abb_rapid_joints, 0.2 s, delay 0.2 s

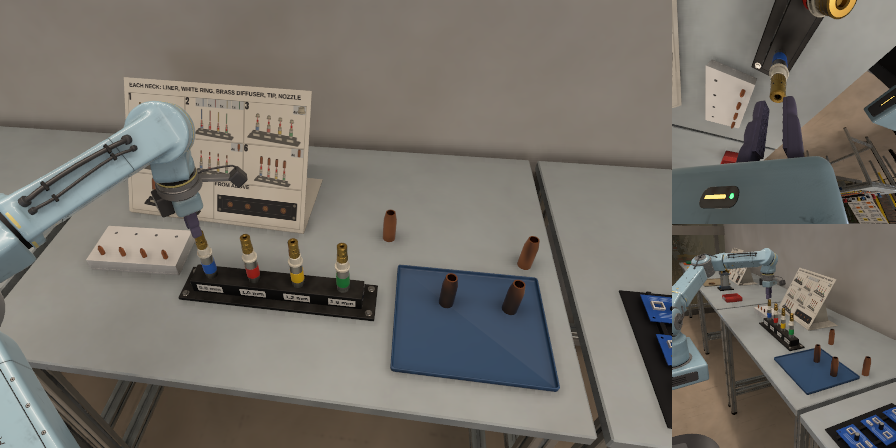R joints -54 68 -96 90 29 117 157, 586 116 171, 0 0 -100, -80 -60 0, 18. Torso joints 505. Base. Camera 48 -173 717, 71 6 -70, 6 -100 -3
MoveAbsJ [-54.3,68.4,-95.5,89.8,28.8,117.3,156.5], vmax, fine, tool0;
g_MoveTo 17.6;
Set_torso [505.3];
Set_base [0.0,0.0,0.0];

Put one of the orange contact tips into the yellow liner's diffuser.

MoveAbsJ [-54.1,66.1,-89.6,80.3,28.1,114.8,146.7], vmax, fine, tool0;
Set_torso [504.5];
